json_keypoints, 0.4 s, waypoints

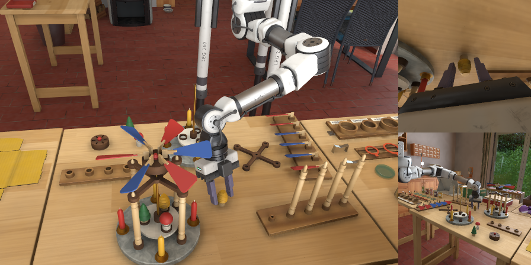R 830 -102 32, 28 20 -94, -58 81 0, 44. Base. Camera 1451 -190 703, -80 2 -59, -1 100 5
{"arm": {"points": [796.4, -126.1, 144.4, 848.4, -127.7, 31.6, 811.0, -75.8, 31.8]}, "base": [0.0, 0.0, 0.000]}

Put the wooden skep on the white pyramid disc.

{"arm": {"points": [797.4, -125.4, 139.8, 843.5, -118.6, 27.1, 818.3, -83.7, 27.1]}, "base": [0.1, 0.7, 0.000]}
